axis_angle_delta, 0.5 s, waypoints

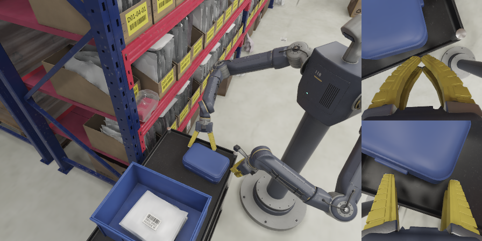R 642 -185 873, 36 51 -78, 75 -65 -8, 110. L 567 22 886, 15 -41 -90, -94 -34 0, 0. Camera 1116 501 1959, -31 -62 -72, -89 45 -1

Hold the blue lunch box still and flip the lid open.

right position: 0.5 1.2 -0.3; rotation: -0.45 0.40 0.80 1.5
left position: 0.2 -1.3 -0.6; rotation: -0.01 -0.01 1.00 1.3; gripper: 0.0
